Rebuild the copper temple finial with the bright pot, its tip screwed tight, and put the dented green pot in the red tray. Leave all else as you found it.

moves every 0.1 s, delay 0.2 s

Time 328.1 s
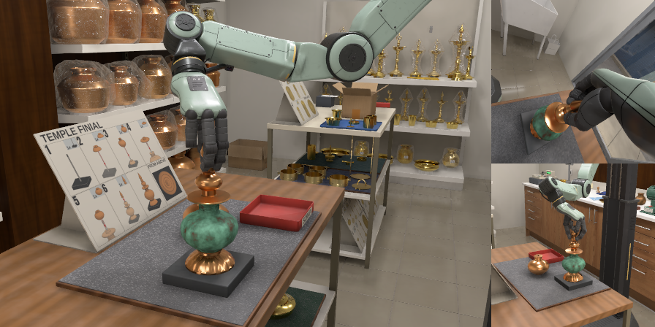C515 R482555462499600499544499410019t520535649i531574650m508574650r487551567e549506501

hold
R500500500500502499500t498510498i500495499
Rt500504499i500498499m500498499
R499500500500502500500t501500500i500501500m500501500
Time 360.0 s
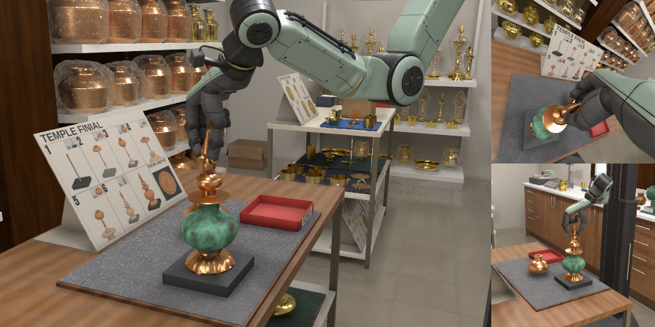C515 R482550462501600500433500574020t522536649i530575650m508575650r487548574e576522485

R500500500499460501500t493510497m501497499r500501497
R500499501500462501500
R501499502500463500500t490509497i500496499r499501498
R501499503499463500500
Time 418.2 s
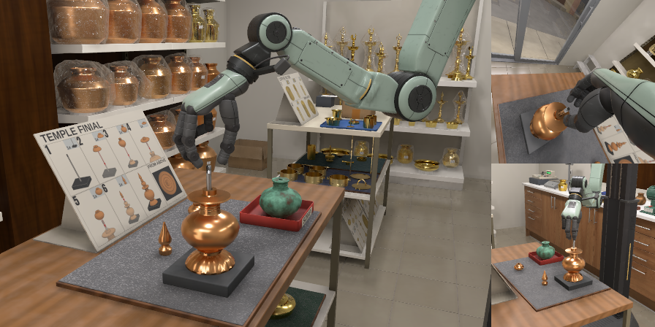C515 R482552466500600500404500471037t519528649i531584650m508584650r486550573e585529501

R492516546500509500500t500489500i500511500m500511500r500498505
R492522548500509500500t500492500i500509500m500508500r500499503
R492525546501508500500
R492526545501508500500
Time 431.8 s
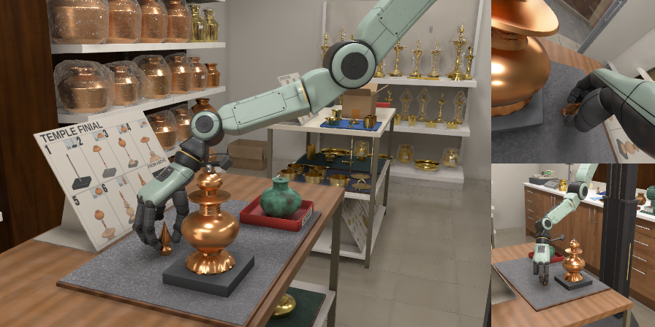C515 R456607486500600500417500444027t520532649i530578650m508578650r487548580e556514509

Rt499500500i500495500m500499500
Rt500504499i500499500m500498499r500500499
Rt500508498i500498499m500497498r500500497
Rt501512497i499497498m500495498r500500496
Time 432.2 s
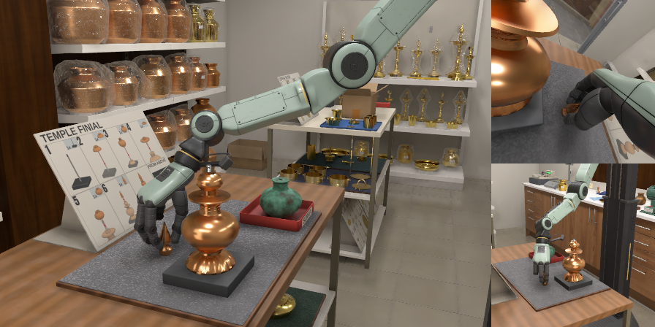C515 R456606486500600500417500444022t520534649i531575650m508575651r487548580e556514509

Ri499496498r500500496
R500498500t501512497i499495499m500494498r500500496
R500487500500497500500t501511497r500500497
R500473499500494500500r500500497
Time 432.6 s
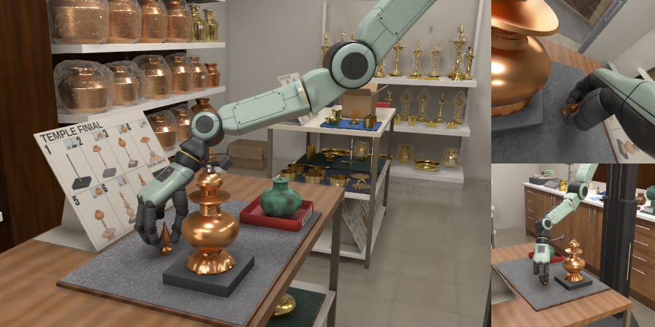C515 R456607486500600500417500444020t520535649i530575650m508575650r487548576e557514509

R501459499500491500500m499494498r500501497
R504451498500487500500
R505447496500484500500r500501497
R506449494500483499500
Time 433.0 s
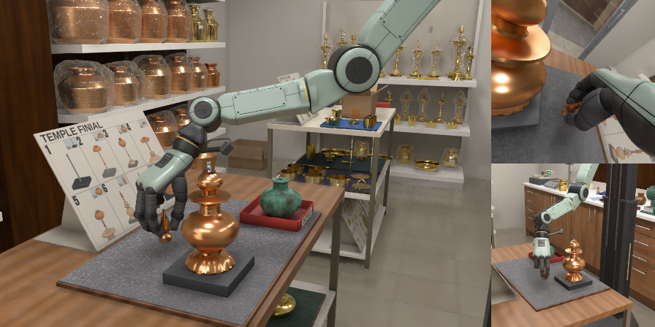C515 R456593485500600500424500435020t520536649i531575650m508575650r487549571e561517511

R507451492500482499500r500501497
R510453490499482499500
R513457489499482499500
R514460488500481499500i499494498r500501499
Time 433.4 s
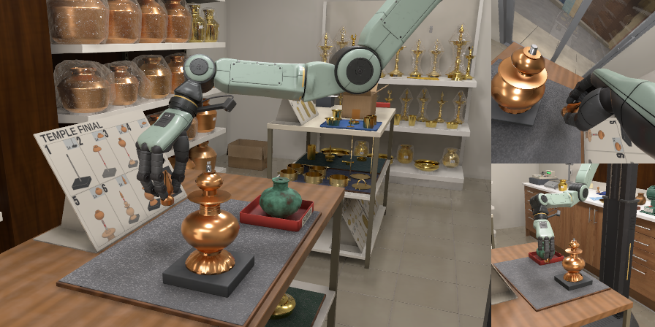C515 R459572482499600501443500418020t520536649i531575650m508575650r486550568e559516511

R515464486500481499500
R516467484500482498500
R517470483500482498500
R518473483500482499500
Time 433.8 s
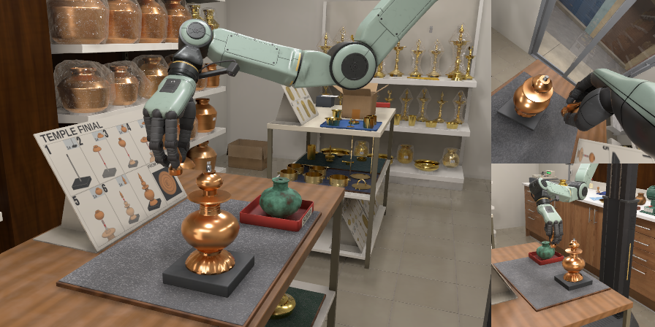C515 R466555477499600500468500405020t520536649i530574650m508575650r486551567e556513509

R519477483500482499500
R518479483499481499500
R517483485499481499500
R516488485500482499500
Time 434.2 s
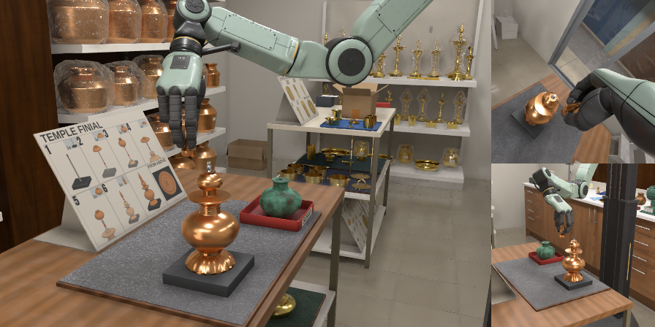C515 R474544470499600501494501400020t520536649i530574650m508575650r486551567e553510506

R514496487500482499500
R512504488500482499500
R509514492500485499500
R505518496500489500500
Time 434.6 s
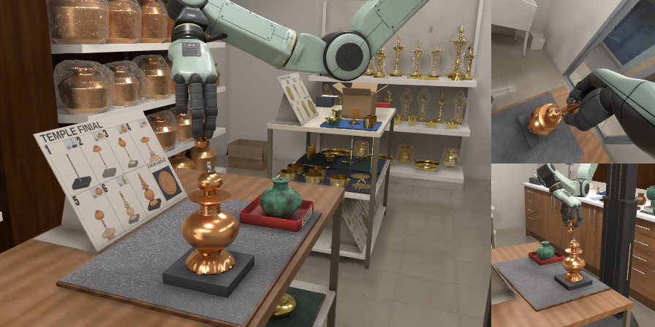C515 R481541464500600500522500403020t520536649i530574650m508575650r486551567e550508502

R502512499500494500500
hold
hold
hold
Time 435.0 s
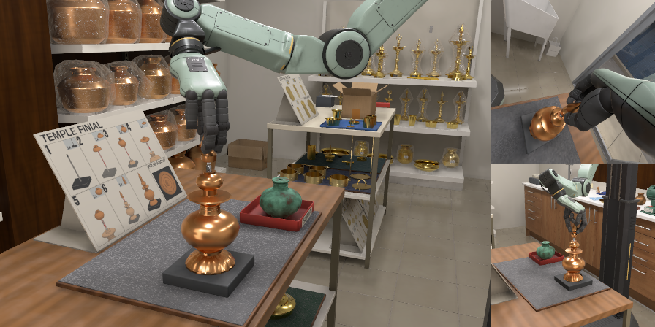C515 R482547462500600501536501407020t520536649i530574650m508575650r486551567e550507501

R501500500
R500502501
R500503501
R500502501
R500502500
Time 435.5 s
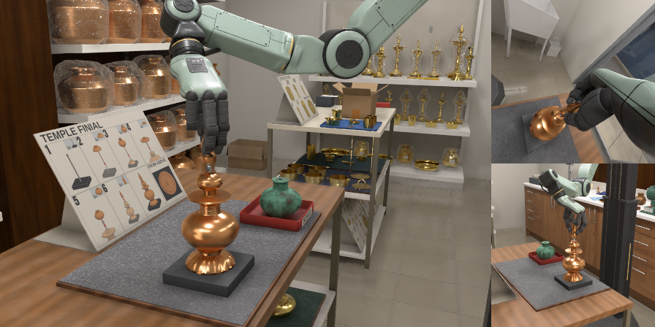C515 R483548462500600501536501407020t520536649i530574650m508575650r486551567e550507501

R500503500
R501503500
R501502500
R500501500
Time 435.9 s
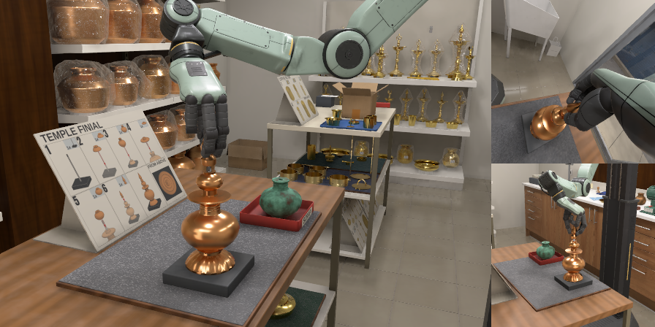C515 R482549462500600501536501407020t520536649i530574650m508575650r486551567e550508501

hold
hold
R501501500
R501503500500503500500
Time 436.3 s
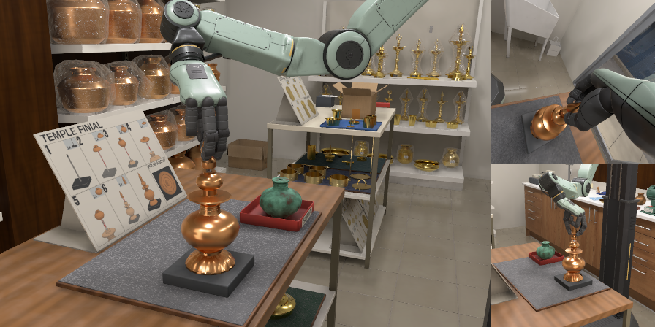C515 R482550462500600501536501407020t520536649i530574650m508575650r486551567e550508501

R500502500500518500500
R500501500500534500500
R501500501500542500500
R501500501500543501500
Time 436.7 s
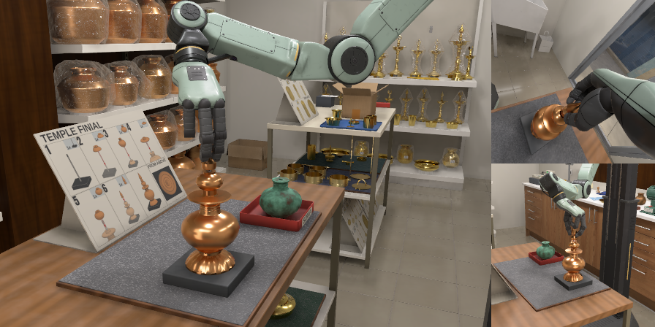C515 R482551462500600501510501400020t520535649i530574650m508574650r486551567e557514503

R500501500500542501500
R500500500500541501500
R501500500500540501500
R500500500500538501500
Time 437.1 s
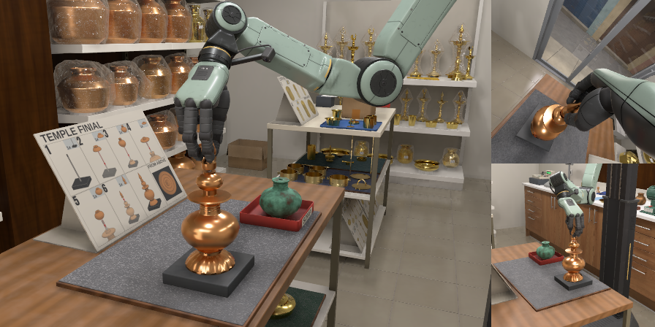C515 R483551462500600501448501415020t519536648i530574650m508574650r486551567e573524504

R500500501500537500500
R501500501500537500500
R501500500501536501500
R501500500501536501500
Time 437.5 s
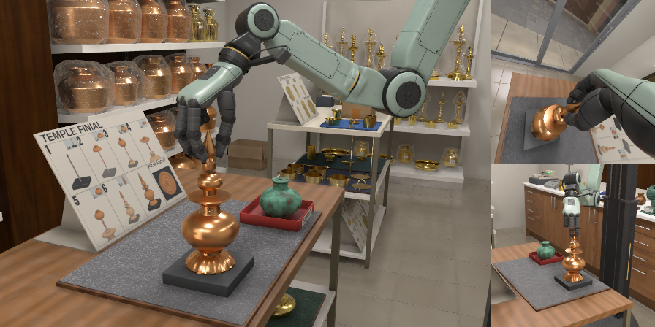C515 R483551462501600500410501457020t519536648i531574650m508575650r486551567e583528501

R501500501501536500500
R500500501501536500500
R500500500501536500500
R501500500501537500500
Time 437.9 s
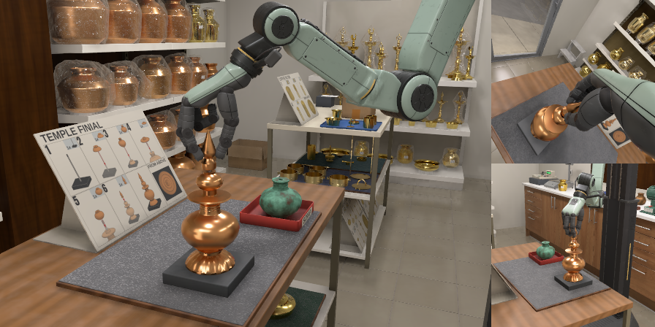C515 R482551462500600500401500512020t520536648i531574650m508574650r486551567e585528496

R501500501500538500500
R500500501500539500500
R500500500501541499500
R501500500501539499500
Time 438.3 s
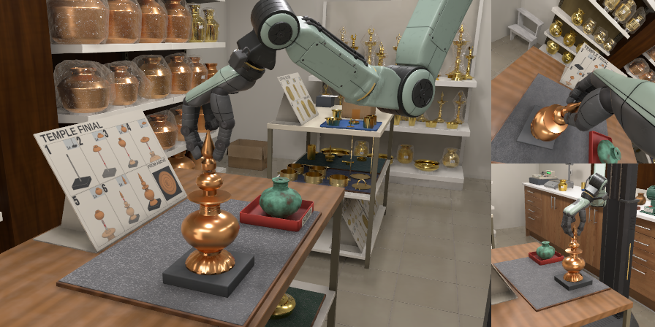C515 R482551462499600499424500565019t520536648i531574650m508574650r486551567e578524487

R501499501500524500500
hold
R501499501500501499500
hold
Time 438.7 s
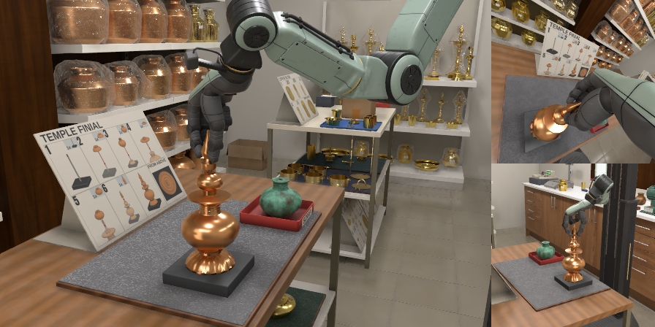C515 R482551462499600500453500588019t520536648i531574650m508574650r486551567e571518481

hold
R501500501500498500500t501507498i499495498m500496498
R501500501500497500500t500502500i500498500m500499500
R501500501500497500500t500499500i500501500m500501500
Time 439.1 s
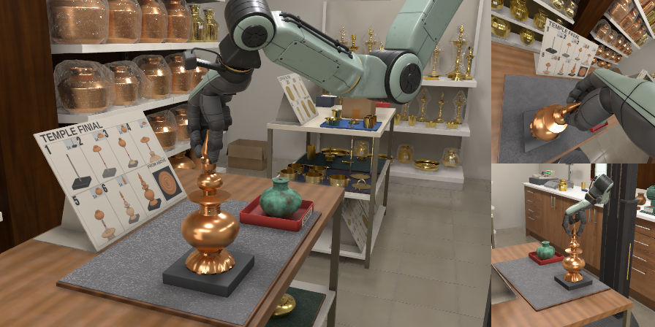C515 R482551462500600500453500588020t520535648i531574650m508574650r486551567e571518481

R501501500500497500500
R500503500500495500500i500501500m500501500
R500506500500492500500t499499500i500501500m500502500
R500508500500490500500t500497500i500503500m500503500
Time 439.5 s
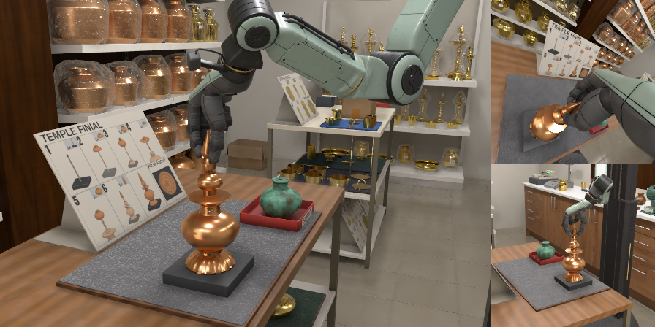C515 R483551462500600501448499586023t521534649i531576650m508575650r486551567e572519482

R500509500499488500500t500493500i500507500m500508500r500499504
R500508500499490500500t500494500i500508500m500508500r500498506
R500505500500490501500t499497500r500499506
R500503500500479500500i500502500r500499507
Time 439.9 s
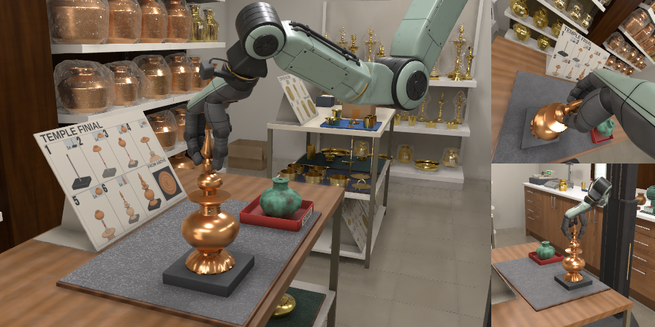C515 R483555462500600500436500576035t520528649i531582650m508582650r487550570e576522485

R500501500500467500500r500499506
R501500501500462500500r500499505
R501500501499462500500
R500500501499463500500
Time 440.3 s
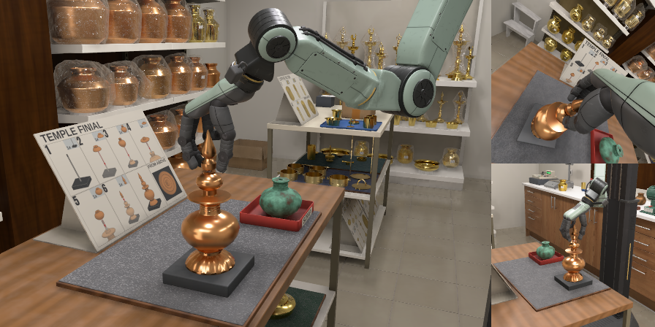C515 R483556462501600501409500542038t520528649i531585650m508585650r487549578e583527492

R500500500499464501500
R499499500499466501500
R500500501499467500500
R500499501499466500500
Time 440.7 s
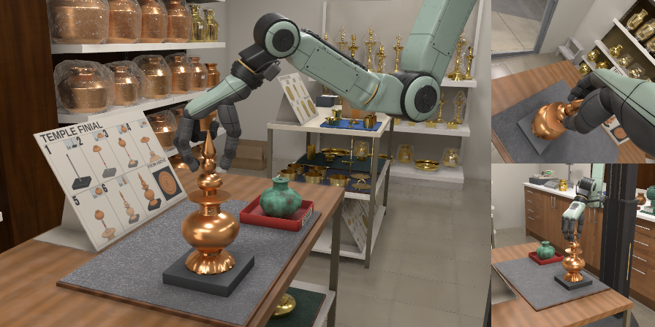C515 R483556462500600501401500488038t519528649i531584650m508585650r487549579e587530499

R500499501499465500500
R499499500499465500500
R499500500499464499500
R499500500500463499500
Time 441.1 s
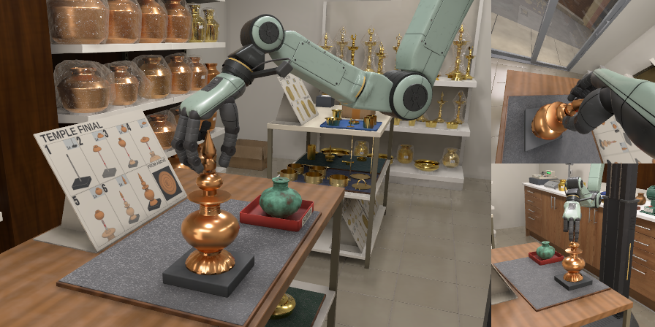C515 R483556462499600501420500439038t519528649i531584650m508585650r487549579e583528503

R499500500500462500500
R500500501499461499500
R500499501499460499500
R499499500500459499500
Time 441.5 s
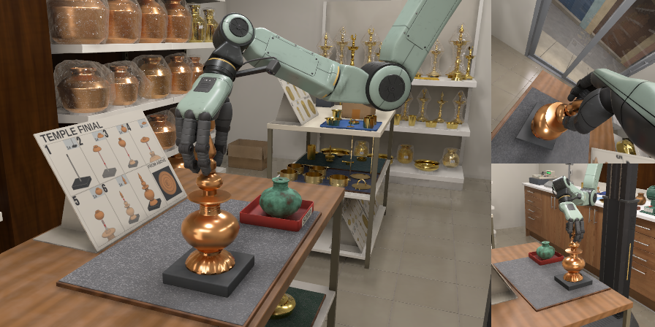C515 R483556462499600501467500406038t519528649i531584650m508585650r487549579e570523504

R500499500500458499500
R500499500500458499500
R500499500500460499500
R500498500500461499500
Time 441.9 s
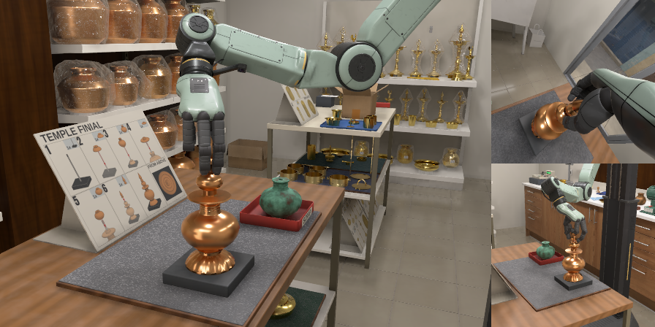C515 R483556462499600500530500404038t519528649i531584650m508585650r487549579e553511502

R500498500500471499500
R500498500501487499500
R501499500
hold
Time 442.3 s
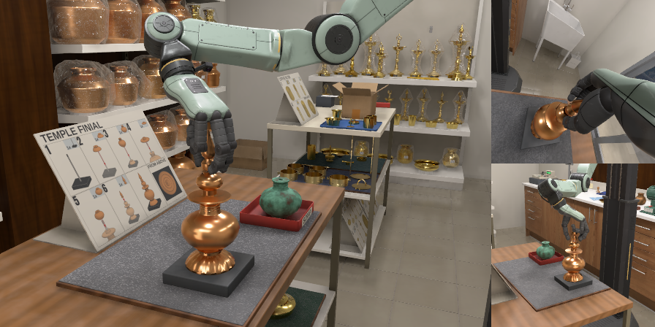C515 R482556462500600500566500425038t519528649i531584650m508585650r487549579e543499498

Ri500499500m500499500
Rt500504500i500496500m500496500
Rt500505500i500495500m500495500
Rt500505500i500495500m500495500
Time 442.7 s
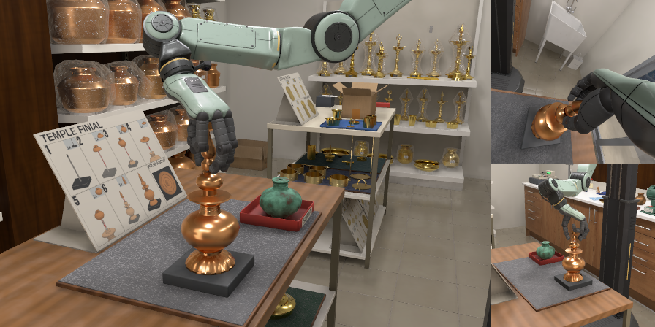C515 R483556462500600500566500425036t519528649i531583650m508583650r487549579e543499497

Rt500504500i500495500m500495500
Rt500504500i500495500m500495500
Rt500499500i500494500m500495500
Ri500494500m500495500
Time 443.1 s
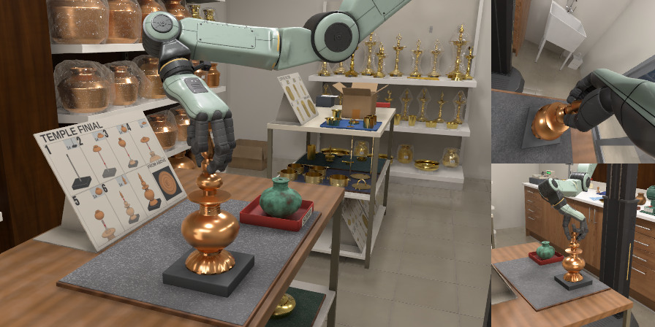C515 R483556462500600500565500424024t519533649i531576650m508577650r487549579e543499497

Ri500494500m500499500
Rt500505499i499498499m500498499
Rt501510498i499497498m500496498r500500498
Rt501511498r500500496
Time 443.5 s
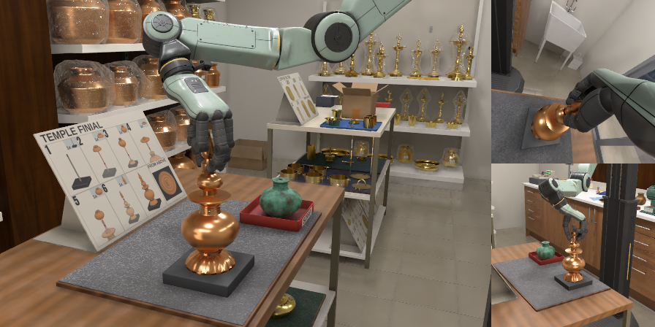C515 R483556462500600501566500424022t519532649i531572651m508574650r487549579e543499497

Ri499496499
R500500500500510500500i499495499m500495498r500500497
R500500500500526500500r500500497
R500500500500536501500t501510498i499494498m500494498r500500497
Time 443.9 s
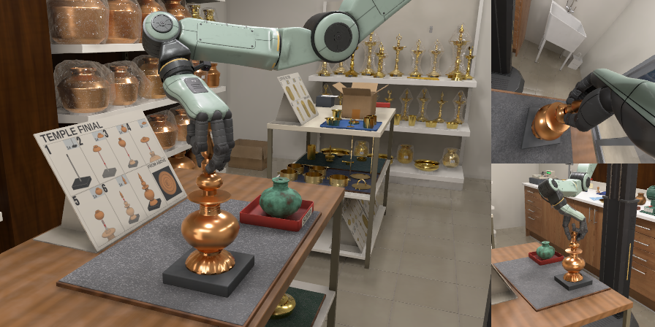C515 R483556462500600501561500420020t520534649i531573650m508574650r487549575e544501498

R500500501500540501500t501512497i499493498r500501497
R500500501499542500500m500493497r500501497
R500500500499543500500t501512497r500501497
R500500500500543501500r500501497
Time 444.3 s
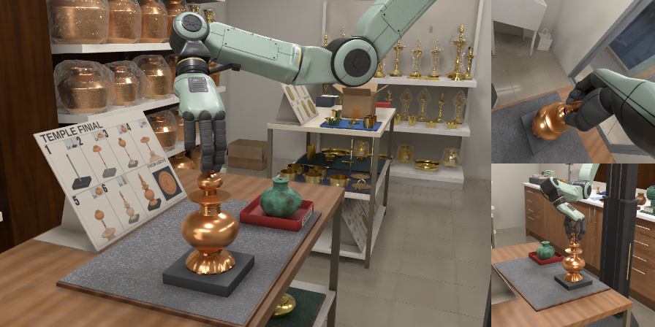C515 R483556462500600501506501400020t519535649i531572650m508574650r487549571e559515503

R501500501500542501500m499493497
R501500501500539501500
R500500501500537500500t502512497r500501499
R500500501500537500500
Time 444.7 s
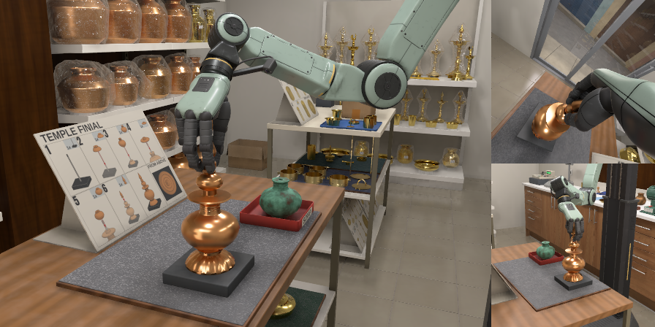C515 R483556462500600500446500416019t519535648i531573650m508575650r486550568e575525504

R501500501500536501500
R501499501501535501500
R501499501501534500500
R501500501501535500500
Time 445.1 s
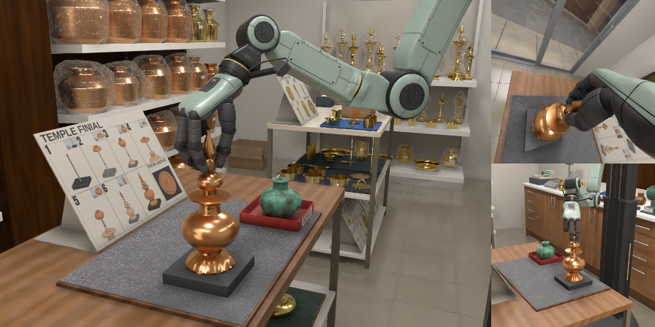C515 R482556462501600500410500457019t519535648i531573650m508575650r486551568e585529502

R501499501501535501500
R501499501501535501500
R501500501501536500500
R501500501501536499500
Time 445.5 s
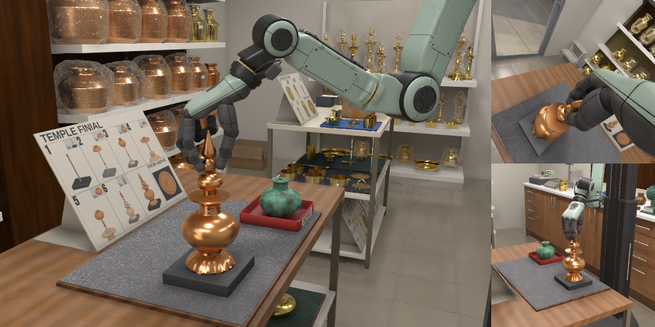C515 R482556462500600499400500509019t520535648i531573650m508574650r486551568e587529497

R501499500501537499500
R501499500501540500500
R501499500501541500500
R501499500501541499500
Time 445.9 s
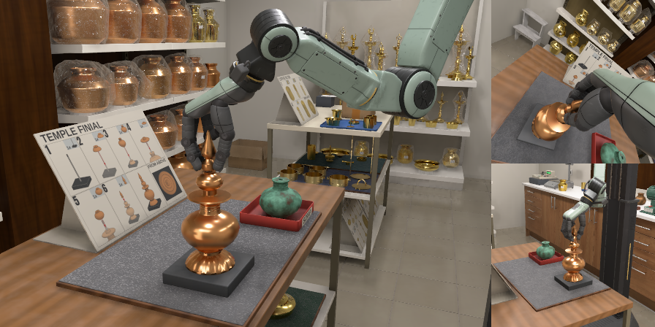C515 R482556462500600499422500562019t520535648i531573650m508574650r486551568e580525488

R501499500501541499500
R501499500501533499500
R502499500500516500500
R502499501500504500500
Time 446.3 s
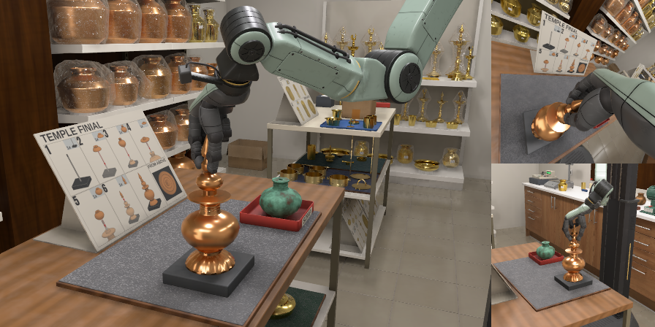C515 R482556462500600501469499595019t520535648i531573650m508574650r486551568e568515479

hold
R501499500
R501499500
Rt500506499i499496499m500497499
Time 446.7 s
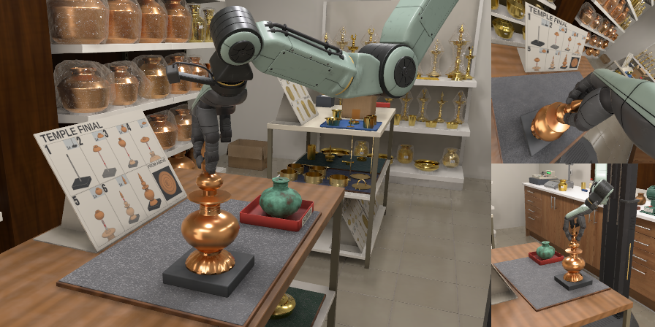C515 R482556462500600501473499596019t520535649i531573650m508574650r486551568e567514478

Rt500501500i500499500m500499500
Rt500499500i500501500m500501500
hold
Rt500499500i500501500m500501500
Ri500501500m500501500
Rt500496500i499504500m500504500
Rt499494500i499510499m500508500r500498505
Rt499495500r500497508
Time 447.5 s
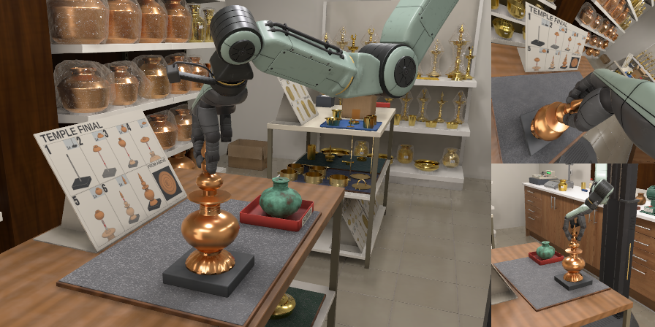C515 R483556462500600501473499596025t521532649i532577651m508577650r486551568e567514478

Rt499499500i500504500r500497508
Rr500499506
Ri500498500r500500504
R500500500500492500500
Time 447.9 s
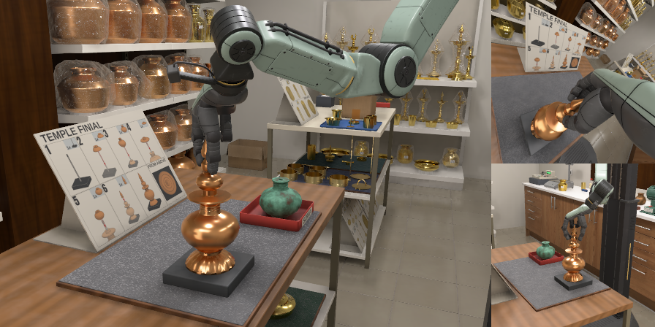C515 R483556462500600501473499596036t520528649i531584650m508584650r487548577e567514478

R500500500499475500500r500500502
R501500500499463500500
R501500501500459500500
R500500501500459500500
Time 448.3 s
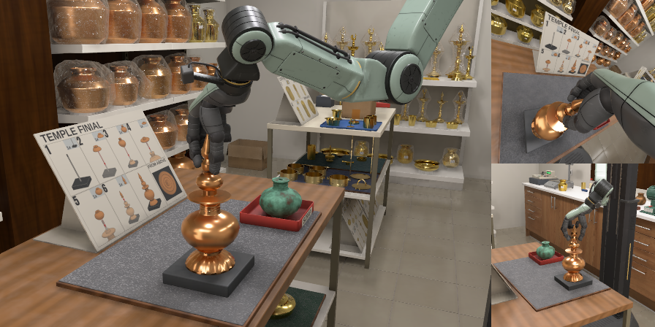C515 R483556462500600500443500582035t519529649i531583650m508584650r487548580e574521483

R500500501500460501500
R500500500500461501500
R500500500499462501500
R500500500499464500500
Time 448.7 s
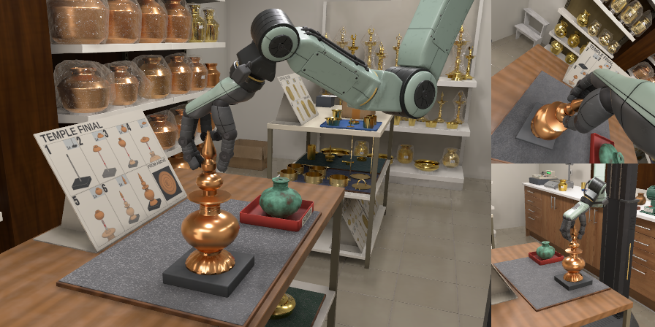C515 R483556462501600501406500534035t519529649i531583650m508584650r487548580e584528493

R500500501499465500500
R499500501499466500500
R499500500499466500500
R499499500499466500500
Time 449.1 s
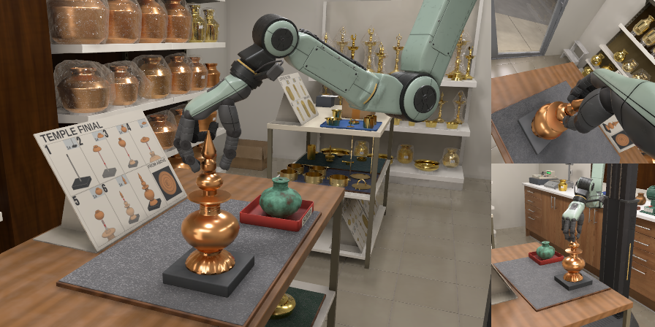C515 R483556462501600501402501480035t519529649i531583650m508584650r487548580e587530500

R500499500499465500500
R500500500499465500500
R500500501499464500500
R499499501499463499500
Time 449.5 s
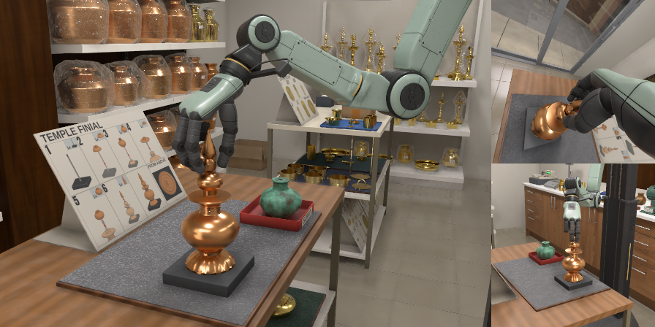C515 R483556462500600501426501433035t519529649i531583650m508584650r487548580e581528503

R499499500499462499500
R499500500500460499500
R499500500500459499500
R500499500500458499500
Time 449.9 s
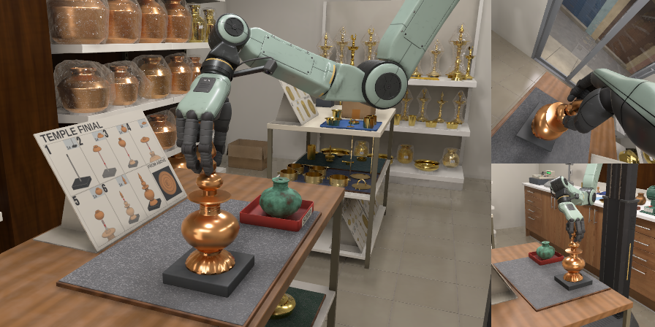C515 R483557462499600501475501403035t519529649i531583650m508584650r487548580e568521504

R500499500500457499500
R500498500500459499500
R500498500500461499500
R500498500500466499500
